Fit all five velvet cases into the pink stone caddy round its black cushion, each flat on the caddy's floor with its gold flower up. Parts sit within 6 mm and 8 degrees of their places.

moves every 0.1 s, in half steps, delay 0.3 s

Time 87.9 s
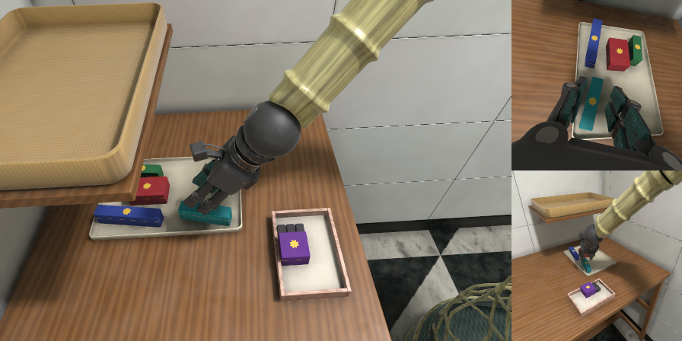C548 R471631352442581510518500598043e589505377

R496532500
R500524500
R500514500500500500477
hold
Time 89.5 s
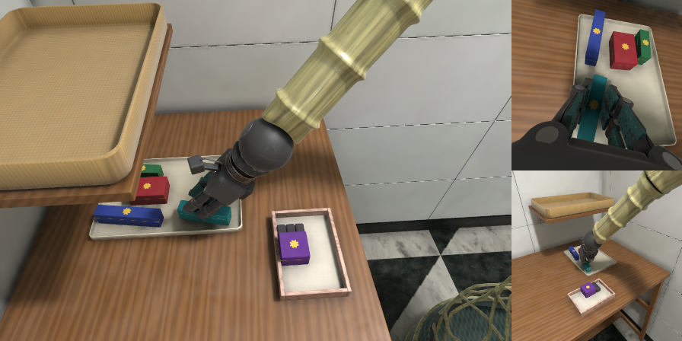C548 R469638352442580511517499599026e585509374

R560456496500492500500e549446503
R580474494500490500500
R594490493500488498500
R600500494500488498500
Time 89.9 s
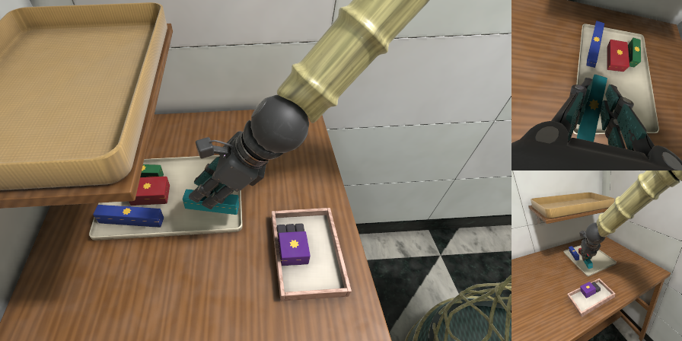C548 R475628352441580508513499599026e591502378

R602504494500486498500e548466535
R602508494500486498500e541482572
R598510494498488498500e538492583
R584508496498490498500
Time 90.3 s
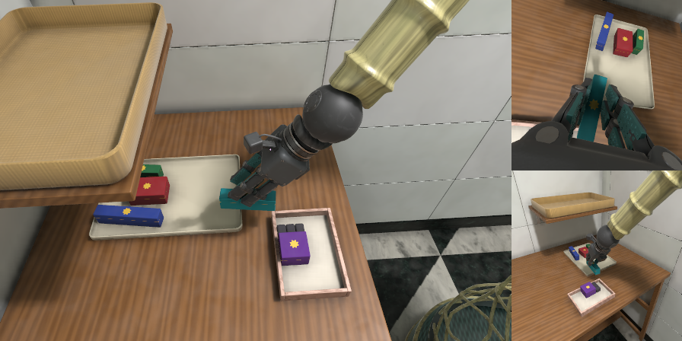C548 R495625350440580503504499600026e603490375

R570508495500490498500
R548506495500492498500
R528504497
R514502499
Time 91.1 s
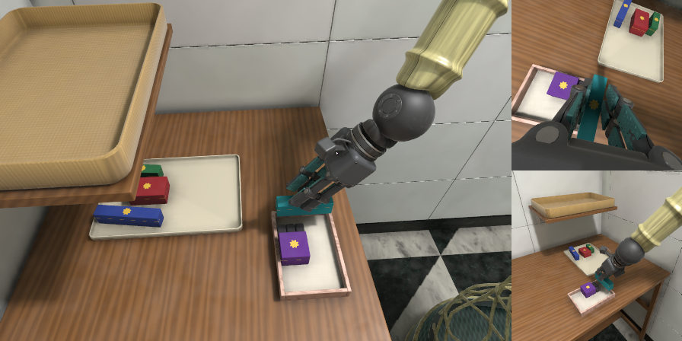C548 R520627348441581496493500600026e614488398

R500506500
R500508500500500502500
R500510500502500502500
R502518500
R502524498
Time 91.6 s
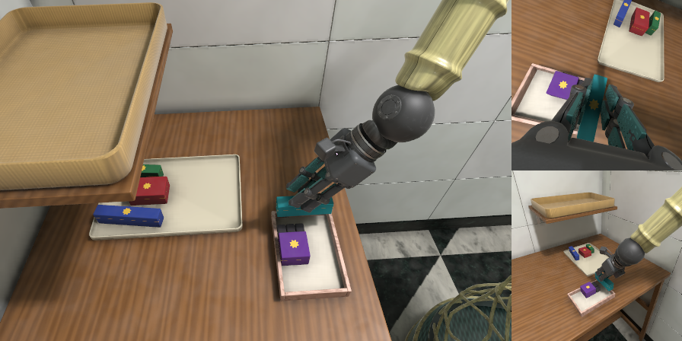C548 R520628349441581496493500600026e614488398

R500526496
R500524496
R502522498
R502520500
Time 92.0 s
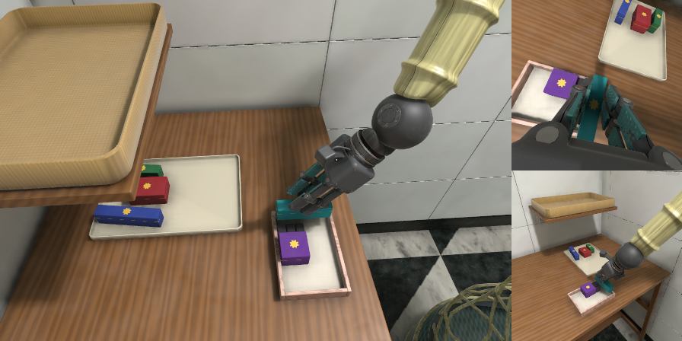C548 R521632349441580497493499600026e611492401

R500516502
R500510502
R500506500
hold
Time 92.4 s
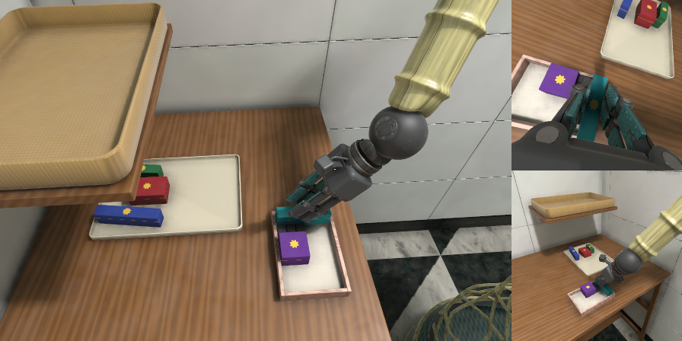C548 R521637348441580497493499600026e607497404

hold
hold
R500498500500500500510
R500498500500500500507
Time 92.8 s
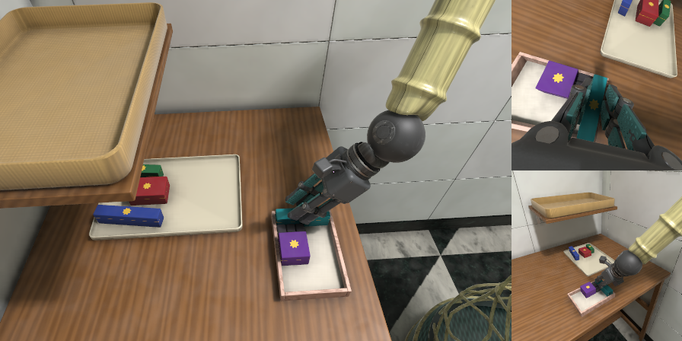C548 R520639348441580497493499600026e606498405

hold
hold
R500496498
R500488500
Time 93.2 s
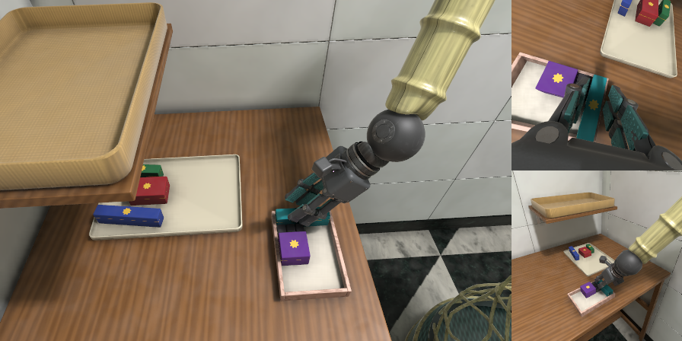C548 R520638349441580496493499600034e606498405

R500474500e518476482
R498460500e527462471
R488458501500500500538e525462467
R471468507e513476469
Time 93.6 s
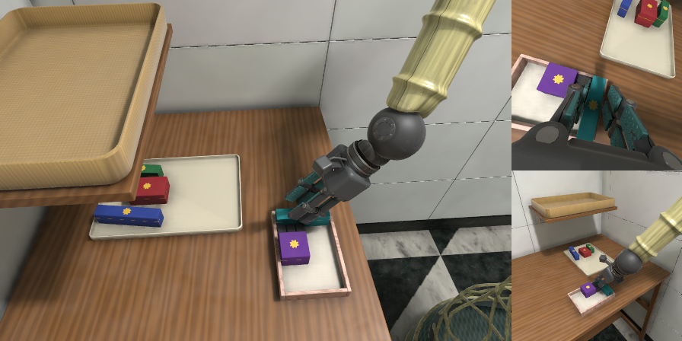C548 R520637349441580497493499600033e607497405

R449484513e497490468
R429494517500500502500e481502466
R416498520e470508459
R408498521500500502500e463512451
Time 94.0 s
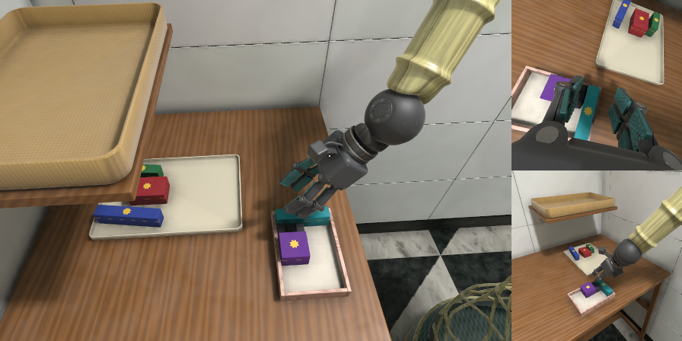C548 R516629350441580496493499600066e611490399

R404500524498500502500e460514438
R402500524e457514416
R410500521500502504500e460516403
R425500517
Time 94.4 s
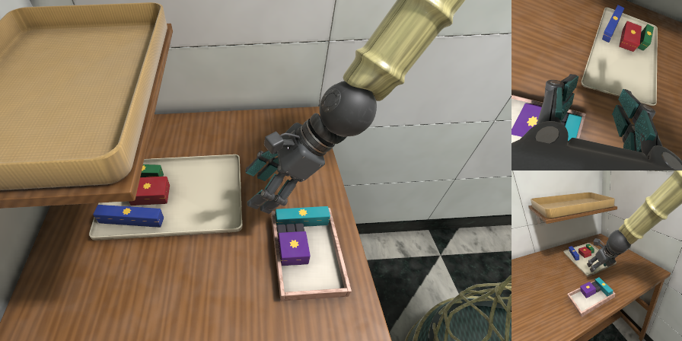C548 R497629354440580496493500600071e605491389

R437498516
R435498516500500502500e467530411
R419502518500500504500e458548438
R406506525e450562441
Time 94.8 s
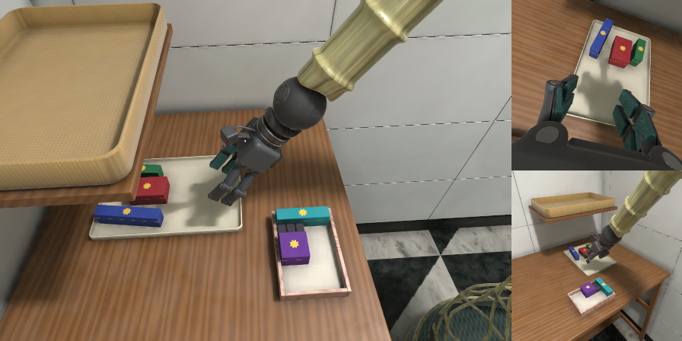C548 R479629359439579496493500600071e597494365

R404508522e448566467
R407506519500502504500
R420508524500502504500e458558506
R438508520e468546517
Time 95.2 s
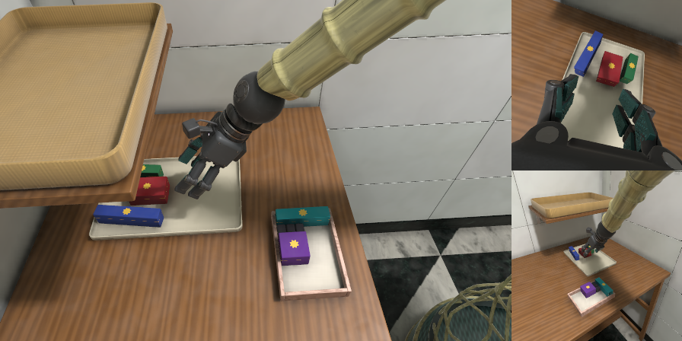C548 R461630363438578495493500600071e588504346

R459504510e479530516
R477500508e489518509
R490500503e494508505
R498500500500500502500e498502504
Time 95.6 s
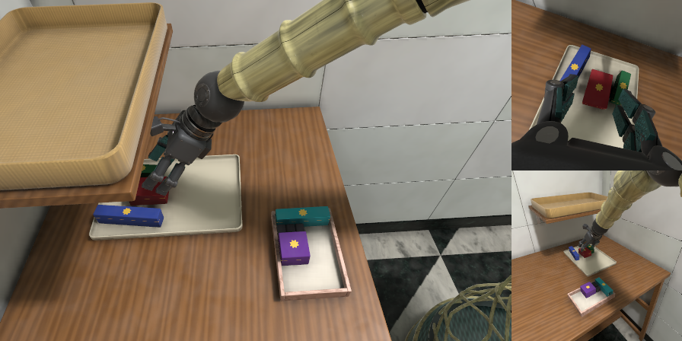C548 R446631367437578496493500600071e578517345

Re498500502
hold
R500500500
R500504500
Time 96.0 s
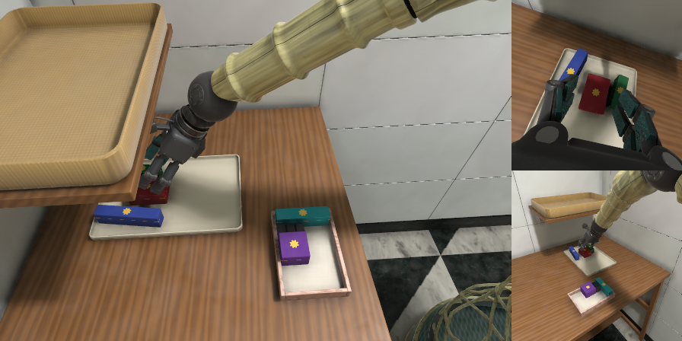C548 R444631368437577496493500600071e577520346

R502510502
R504518502502500502500
R502528502
R500532500
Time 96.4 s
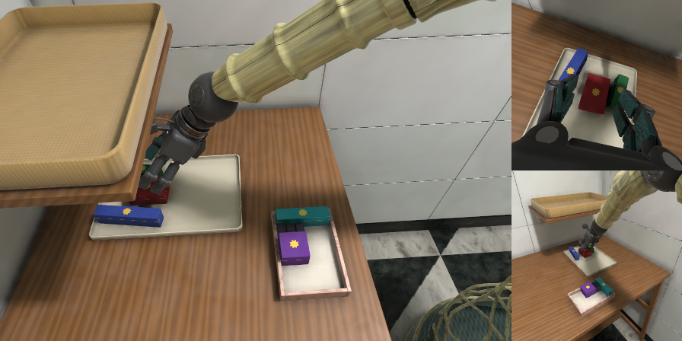C548 R444632368437577496493500600071e577520346

R500528500
R500518500
R502510500
R500506500500500500477
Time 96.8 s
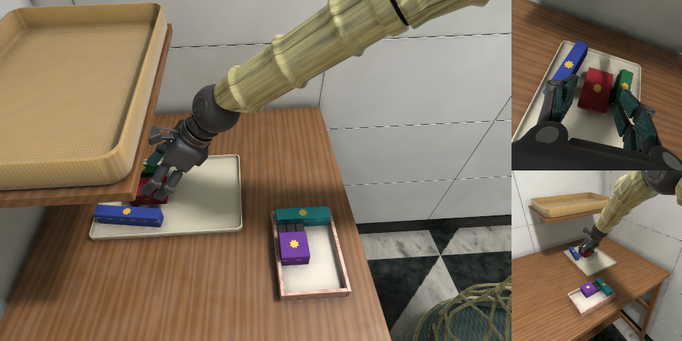C548 R444638368436577497494499600071e575522349

hold
R498500498
hold
hold
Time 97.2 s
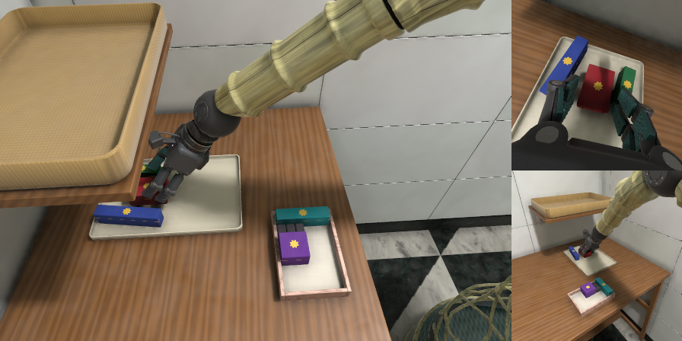C548 R444640368436577497494499600059e575523351

R500500500500500500492
hold
hold
hold
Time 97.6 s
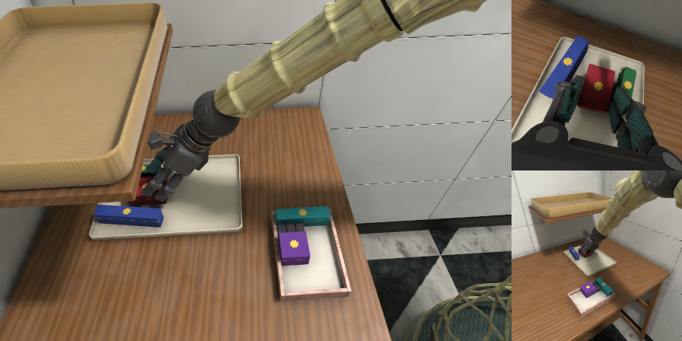C548 R444640368436577497494499600054e574523350

R500490500
R502478500
R510458495
R519444488
R536442478
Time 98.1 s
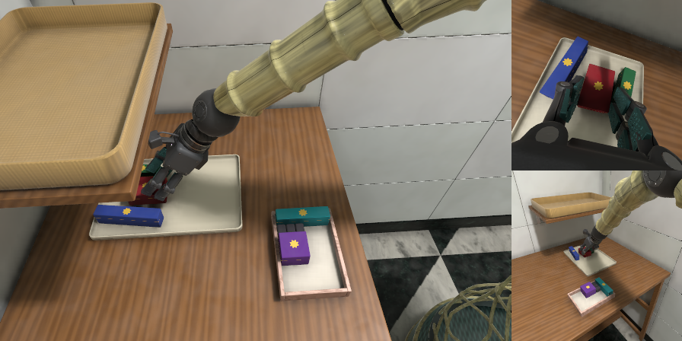C548 R443639368436577496494499600054e574523350

R555456468
R572474457
R583490449
R589498447
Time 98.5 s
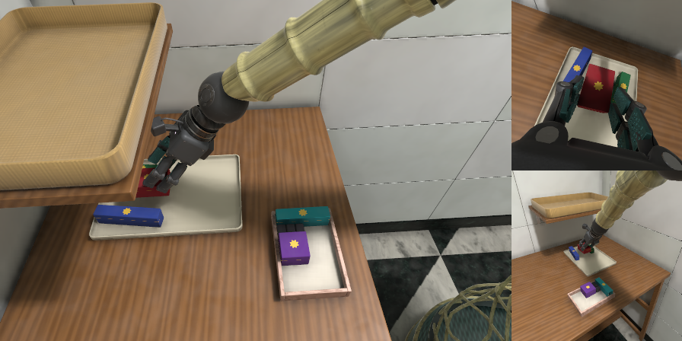C548 R449628365436577497494499600054e580515346

R591500447
R591500447
R591502445
R591502445
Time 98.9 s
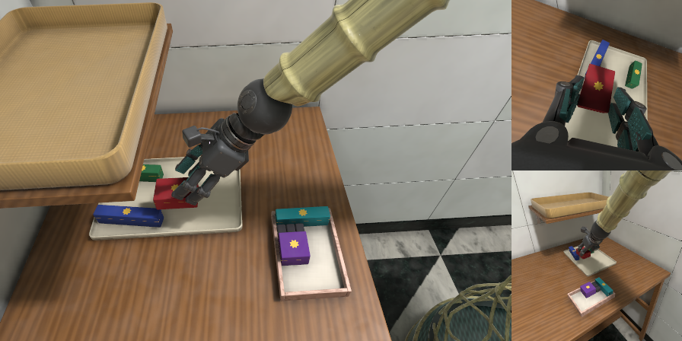C548 R467626354435576497494498600054e590501350

R591500445498498498500
R591502445e530476535
R591502445e526480522
R591502445e524482518
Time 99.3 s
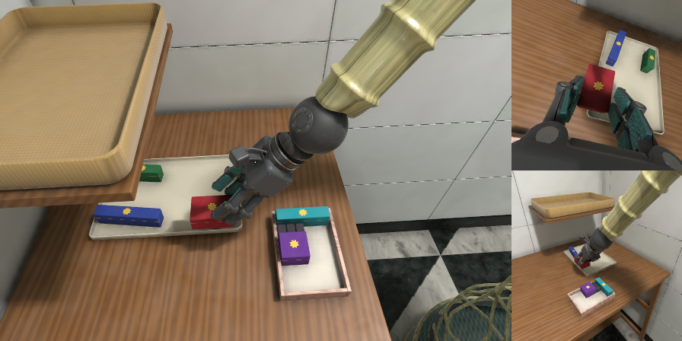C548 R487626342436576497494499600054e599492365

R589504447e521486514
R589506447
R587508447
R576506452
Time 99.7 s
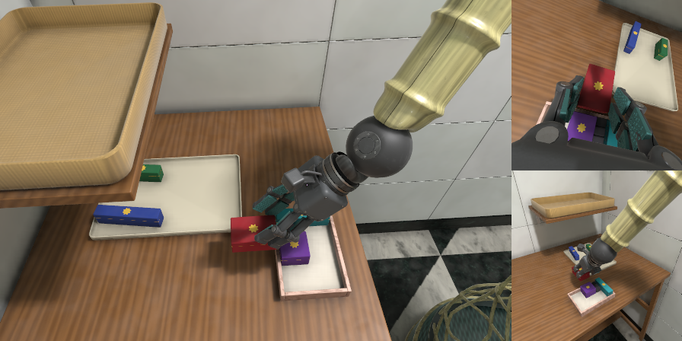C548 R507626330436577496493499600054e605488372

R561506462
R542506476e505494489
R525502485e503494490
R511500493
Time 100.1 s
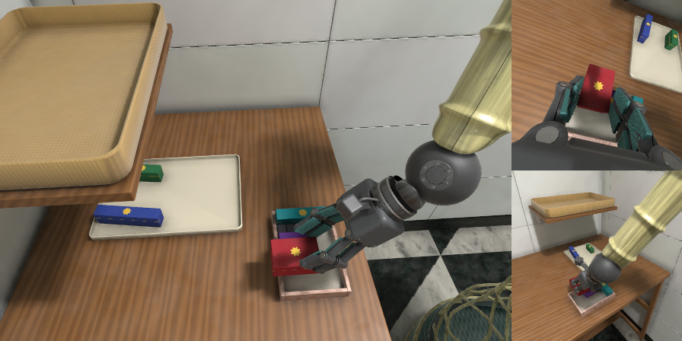C548 R524627319436577496493500600054e608486374

hold
hold
hold
R500500498
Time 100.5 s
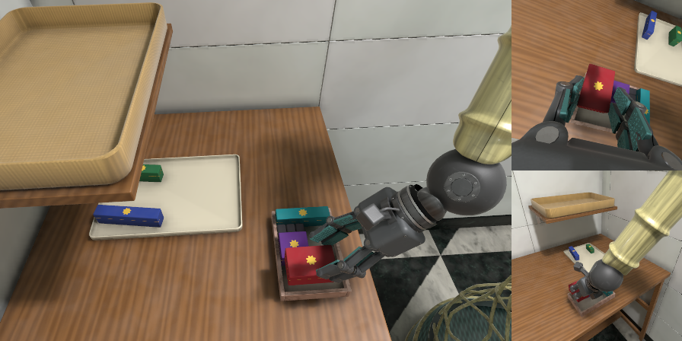C548 R529628317436577496493500600054e609485372

R500502498
R500504500
R500504500
R500506500
R500510500
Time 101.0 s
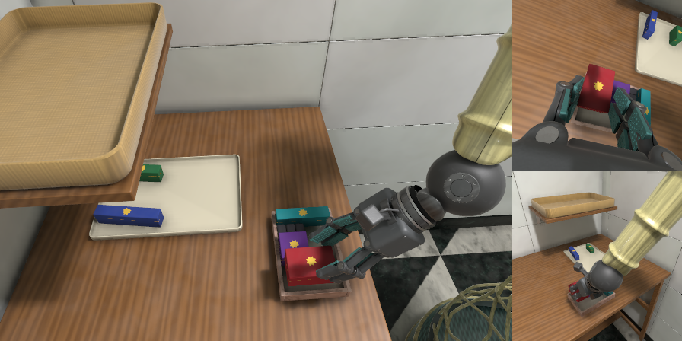C548 R529628316436577496493500600054e608485372

R500516500
R500518502
R498516504
R500514504
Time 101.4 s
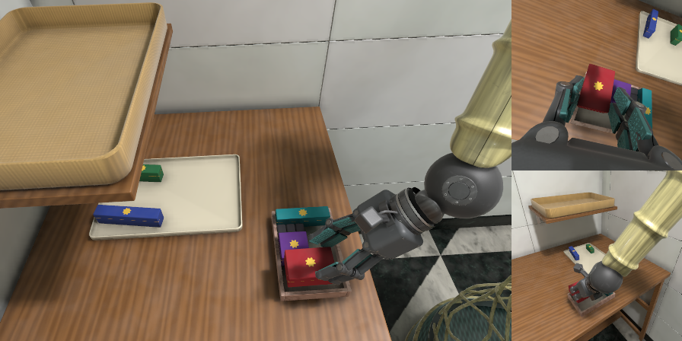C548 R529630317436577496493500600054e607486373

R500516502
R498520500
R498522498
R498522498
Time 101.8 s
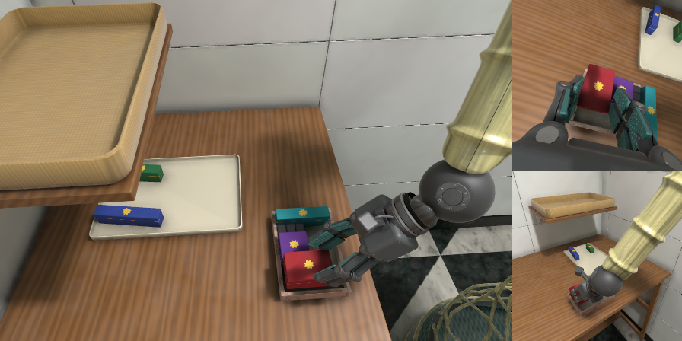C548 R528634317436577496493500600054e603489375

R498516498
R498510498
hold
hold
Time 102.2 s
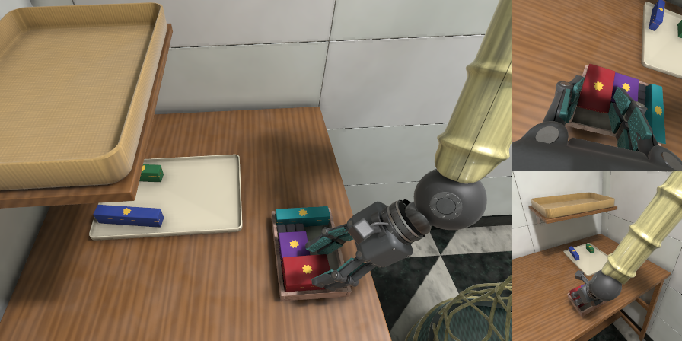C548 R528638317436577496493500600054e599493376

R500502498
R500502498500502500510
R500502498500502500507
hold
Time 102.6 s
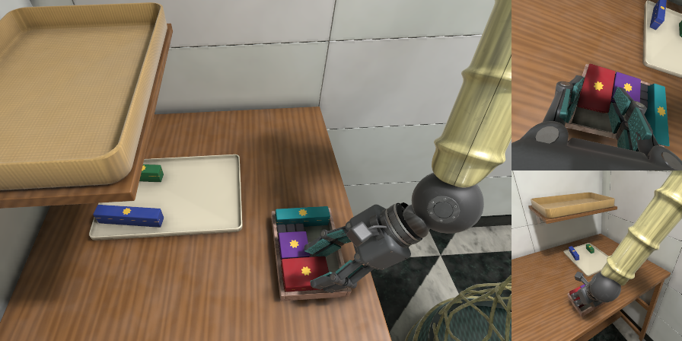C548 R528639317436577496493500600054e598494376

hold
R500498500
R500490498e510490495
R500478498e519482492
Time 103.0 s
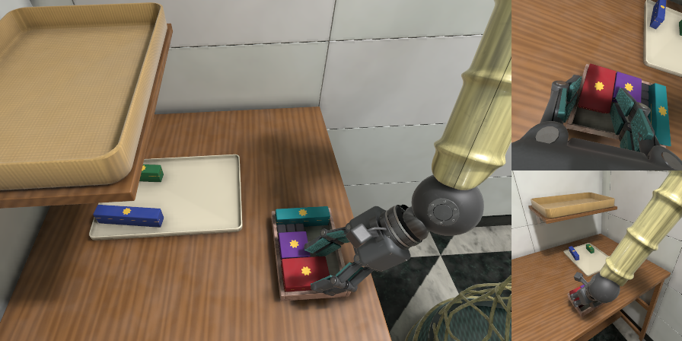C548 R528640317436577497494499600061e598495375

R500462500e533470491
R494452505500500500482e541462490
R481458514500500502500e534470495
R464470524e518484502
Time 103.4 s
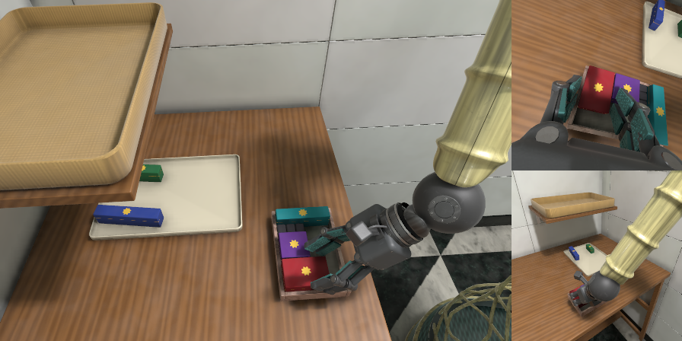C548 R527638317436577497494500600061e600493374

R444486540500502502500e501500512
R427496552e490512519
R417502558500502502500e482520520
R412500561498504502500e480520518
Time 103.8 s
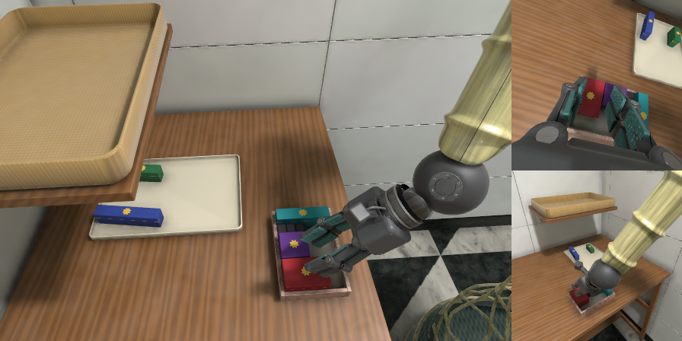C548 R524629319435576497494499600043e607487373

R410500561498504504500e477522514
R410500563500504504500e475524511
R410500563e475526507
R410500563500504504500e472526501
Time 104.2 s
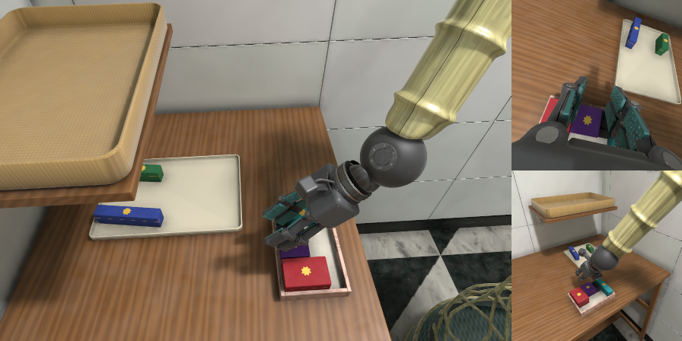C548 R506629332434576497496500600043e603490377

R410498561e471528495
R410498561500504504500e469530489
R410500563500504504500e468532481
R410502563500502504500e463534474
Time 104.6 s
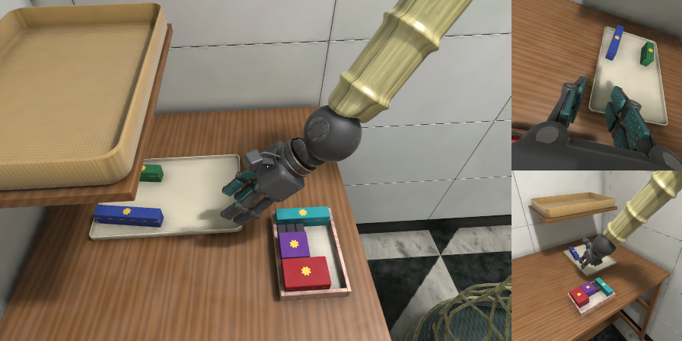C548 R486629346433574499499500600043e598495378

R410502561500504504500e460538466
R410504561500504504500e457544456
R410506563500504504500e455554450
R414508561500504504500e453560452
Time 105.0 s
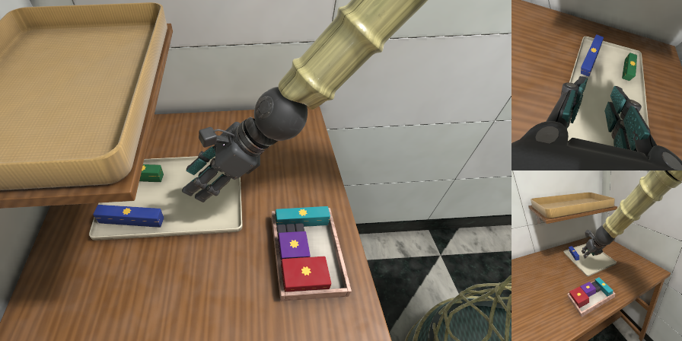C548 R467629360431573500501500600043e591502372

R425508552e458560462
R438506542502502504500e466554477
R457504530e477540490
R474502517
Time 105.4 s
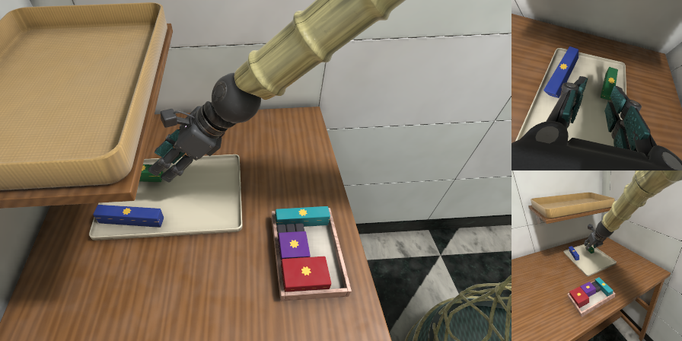C548 R447630374430572502503501600043e581513360

R489500507500502502500
hold
hold
hold
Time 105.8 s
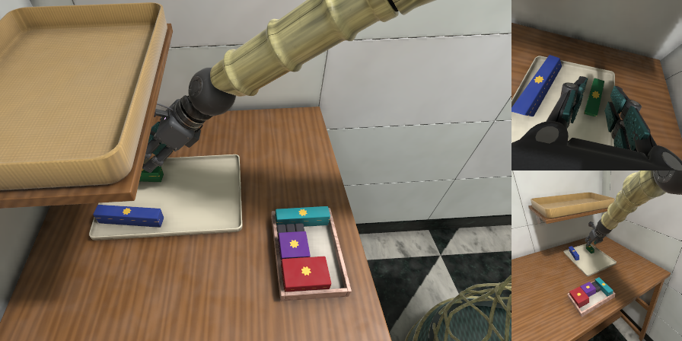C548 R437631380429571502503500600043e575522356

R500512500502502502500
R500526500
R502536500
R500532500
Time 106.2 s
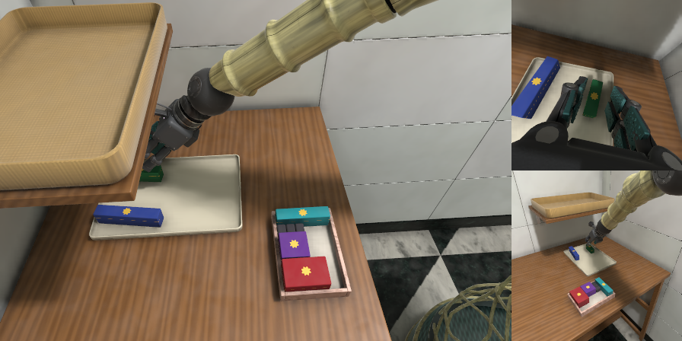C548 R437631381429570503504500600043e575523357

R502522500
R502514498500500500477
R500508500
R498502500
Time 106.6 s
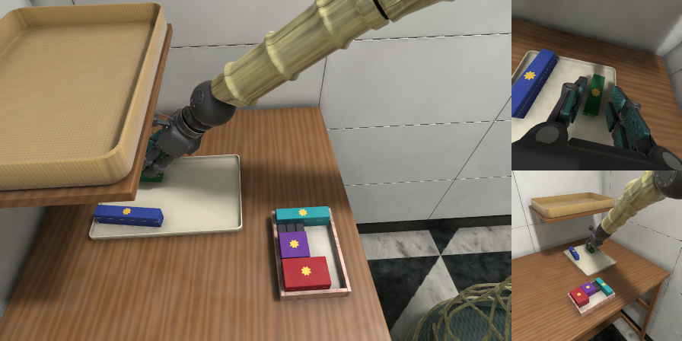C548 R437637381428570504505499600043e573526361

hold
R498498498
R500498498500500500492
hold
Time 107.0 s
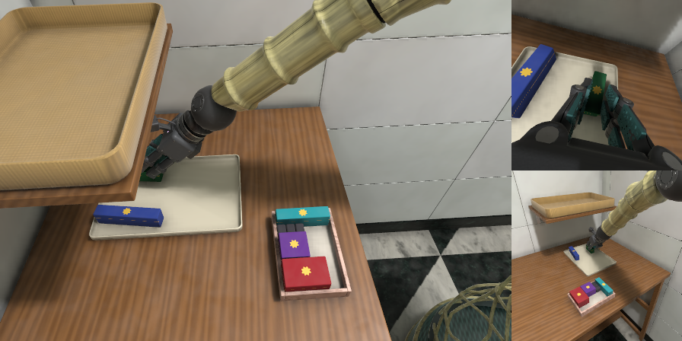C548 R437639381429570504505499600026e573527363

R500498500
hold
R500500500
hold
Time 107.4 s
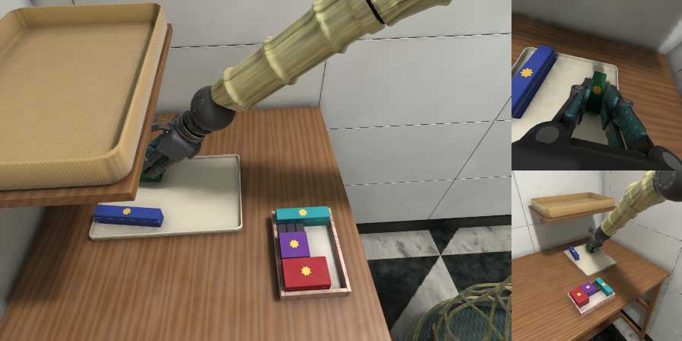C548 R437639381429570504505499600026e573527362

hold
R500490500
R502476498
R508458495500496500500
R515446492500492500500
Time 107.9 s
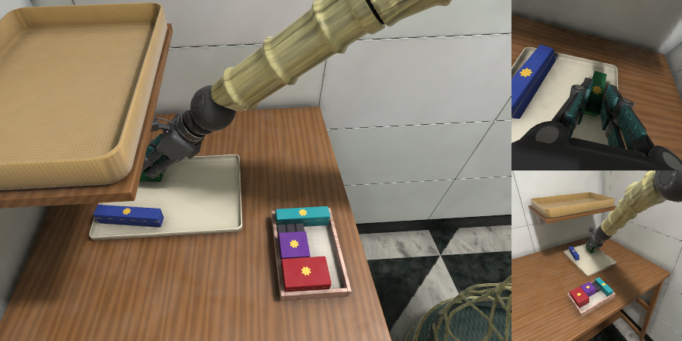C548 R437639381429570504505499600026e573527362

R527446489500486500500
R541458484500478500500
R556476474500468498500
R565490471498464498500
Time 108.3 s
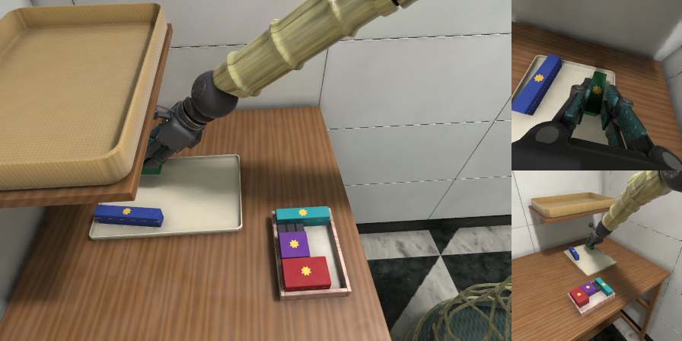C548 R439630380428570501501499600026e576521361

R569496467498462498500
R569498467498460500500
R571500465500458500500
R571500467498458498500
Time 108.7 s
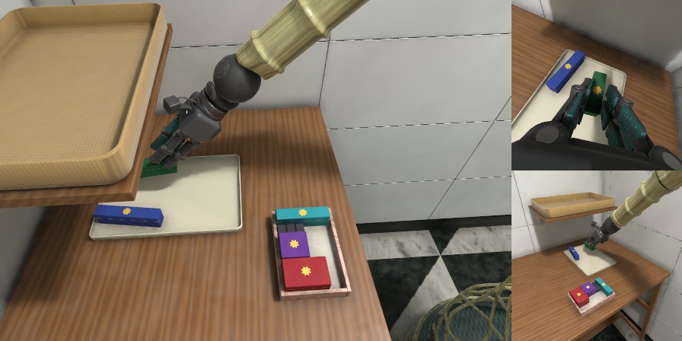C548 R451625374430570486479499598026e585511380

R573500467498460498500
R573502467500460498500
R571500467500460500500
R571500467498460498500
